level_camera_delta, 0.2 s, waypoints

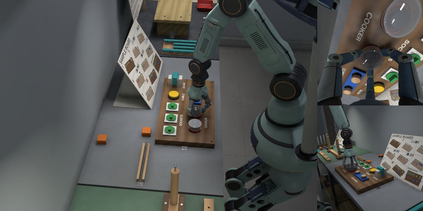R 178 1169 1360, 0 100 0, -99 0 10, 51, tips 0 -31 146, 31 18 146, -28 17 146. Base. Camera 1982, 0 64 77, 100 0 0

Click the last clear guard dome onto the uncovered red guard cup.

R500505500500500500485t500526488i467480482m532481482
